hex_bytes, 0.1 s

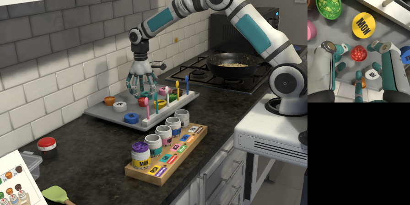R -70 526 1389, 0 100 0, -91 0 -41, 74, tips 0 -45 146, 43 -14 147, 27 37 147, -26 36 147, -43 -14 147. Base. Camera 616, -2 38 92, 100 4 0

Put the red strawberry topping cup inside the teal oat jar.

80380284D8008008009318008218007DF80C8007ED7E68008147E680082280E800800800800
